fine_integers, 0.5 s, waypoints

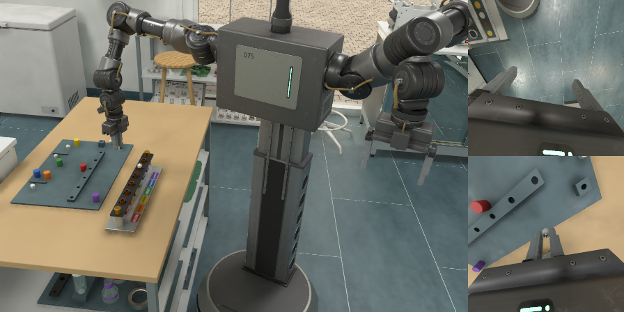R 151 -616 79, 0 -1 -100, -100 -5 0, 15. L 435 437 481, 0 0 -100, 0 100 0, 110. Base. Camera 1307 474 990, -77 -37 -52, -46 89 4
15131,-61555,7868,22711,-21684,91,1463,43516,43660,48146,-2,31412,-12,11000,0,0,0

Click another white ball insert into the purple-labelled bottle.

18144,-48912,11484,22728,-21669,19,765,43570,43644,48109,1,31418,-16,11000,-4,-5,1
